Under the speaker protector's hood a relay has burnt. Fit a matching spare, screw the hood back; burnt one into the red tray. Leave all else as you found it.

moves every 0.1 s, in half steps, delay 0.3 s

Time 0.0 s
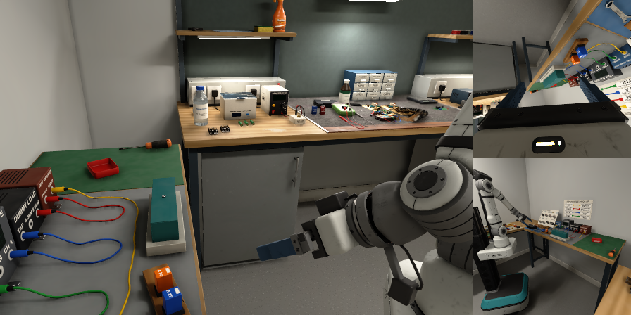C523 R520581353440563549427483434110e613485368

hold
R499496509494510501500
R498490525487524506500
R496484543476542508500
R495480556469558511500
R495476563465568513500
R497476564464570515500
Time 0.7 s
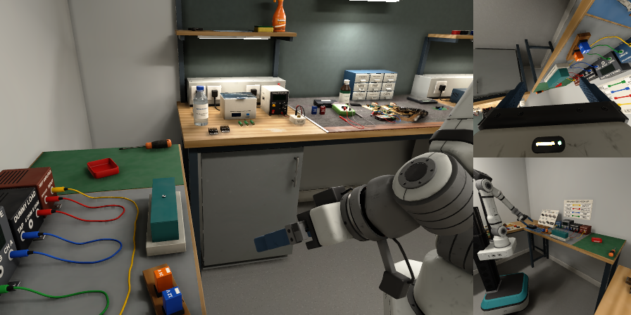C523 R520580355443565551423479440110e614485368

R497474564463570517500
R495474563465568518500
R493474562466568519500
R493474559465570520500
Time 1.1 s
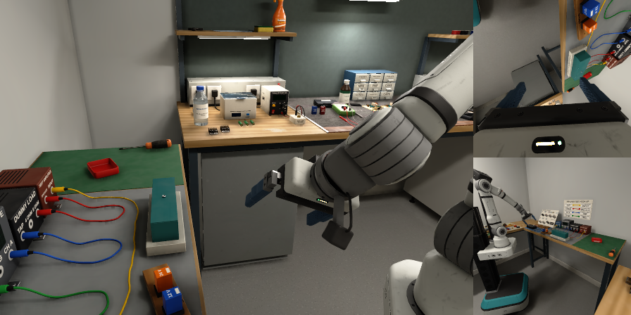C523 R519575369463575556409460493110e616485366

R493474559465570520500
R491474561467570522500
R490474563469568523500
R490472560470568524500
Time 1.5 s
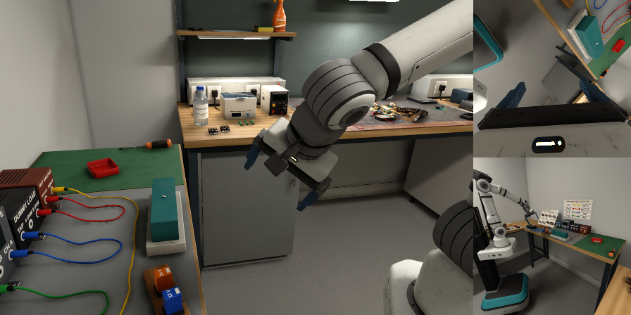C523 R518571380477583551421454541110e616485364

R488472559469570525500
R487472561469570525500
R486472562471568526500
R486472562470568528500
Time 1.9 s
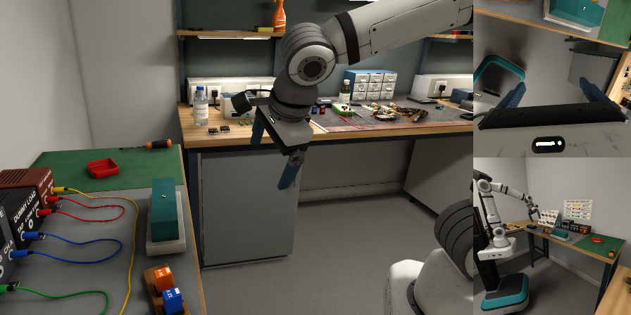C523 R516564394486592537466460585110e613485362

R486470562472568529500
R485470564472566529500
R486474555477556525500
R487480542481544521500
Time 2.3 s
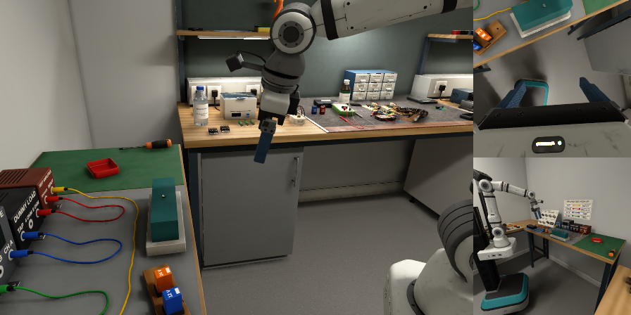C523 R513559407483596523519480596110e609485361

R491486525490528512500
hold
R501500503499502502500
hold
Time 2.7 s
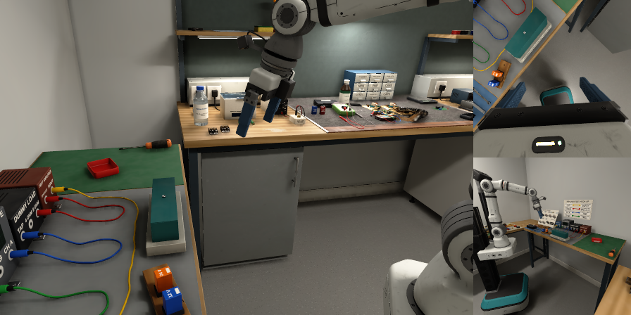C523 R510554417474595516555501583110e606485362

hold
hold
R498500499 B500500498
B501500491
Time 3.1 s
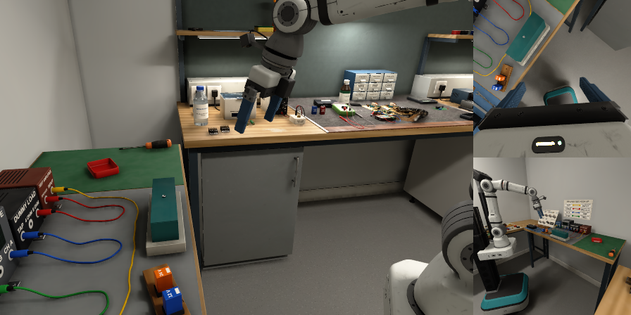C523 R510553418473595515557503582110e605485363

B502500481
R499500502 B503500468
R501500503 B503500455
B504500443
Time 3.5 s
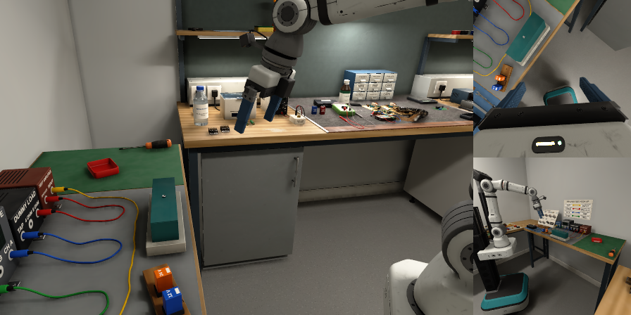C523 R510553419473595516558503582110e605485363

R502500501 B505499432
B505499421
R501500503 B506499411
B507498402
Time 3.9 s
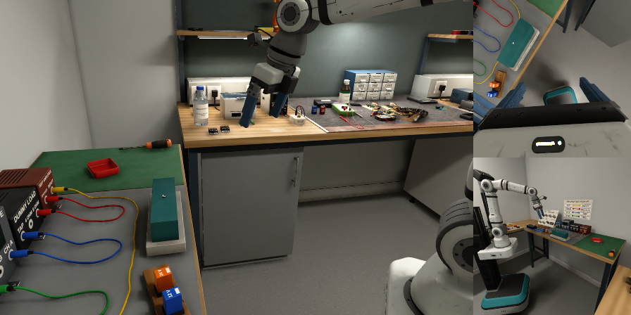C523 R514553429475595518565503576110e604485364

B507498393
B507498388
R502498497 B508496383
B510494382
